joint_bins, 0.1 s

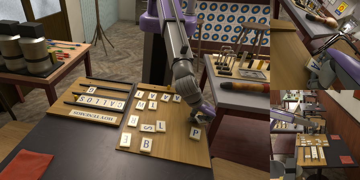R joints -18 70 210 36 -78 -108, 608 293 4, 1 -2 -100, -43 90 -2, 14, tips 17 23 104, 17 72 105, 6 33 77, -8 29 70, -17 31 61. Torso joints 683. Base. Camera 1223 161 545, -80 -21 -57, -28 96 3

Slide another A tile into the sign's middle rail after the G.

128 129 126 128 127 129 28 128 128 128 128 128 128 128 128 128 128 128 128 128 128 128 128 128 128 128
